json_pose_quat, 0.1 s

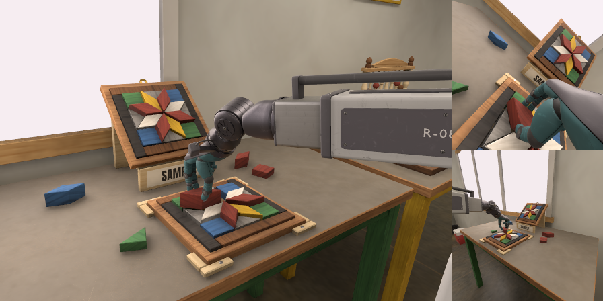R 622 310 917, 1 -1 -100, 98 21 1, 33, tips 15 21 122, 24 69 123, 6 69 123, -8 29 64, -17 31 56. Base. Camera -59 554 1281, 86 -39 -34, -40 -92 5
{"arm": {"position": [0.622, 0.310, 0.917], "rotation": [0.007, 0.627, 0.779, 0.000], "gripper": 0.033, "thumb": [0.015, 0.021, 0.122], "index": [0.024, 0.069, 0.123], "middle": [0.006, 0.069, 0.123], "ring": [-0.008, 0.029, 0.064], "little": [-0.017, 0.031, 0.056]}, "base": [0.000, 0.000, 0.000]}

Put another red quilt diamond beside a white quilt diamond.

{"arm": {"position": [0.622, 0.307, 0.917], "gripper": 0.019, "thumb": [0.017, 0.035, 0.118], "index": [0.022, 0.060, 0.121], "middle": [0.006, 0.061, 0.120], "ring": [-0.008, 0.028, 0.064], "little": [-0.017, 0.031, 0.057]}}
